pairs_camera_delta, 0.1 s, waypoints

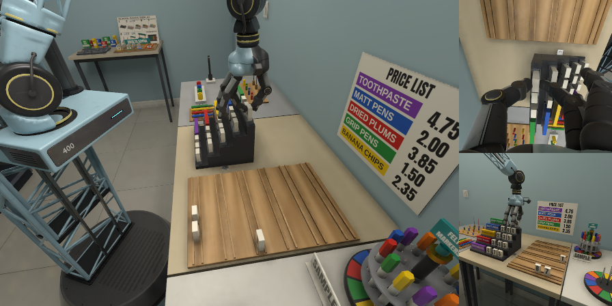R 63 -153 701, 7 79 61, -99 15 -7, 9, tips 0 -17 175, 30 94 176, 0 15 178, -30 95 177. Base. Camera 525, -3 -79 -61

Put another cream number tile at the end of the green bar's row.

position x=+0 y=+6 z=+5 grip=-9 thumb thumb_x=+0 thumb_y=+8 thumb_z=-3 index index_x=+0 index_y=+0 index_z=+0 middle middle_x=+0 middle_y=-15 middle_z=-6 ring ring_x=+0 ring_y=+0 ring_z=+0 | base forward=+0 left=+0 turn_left=+0.0
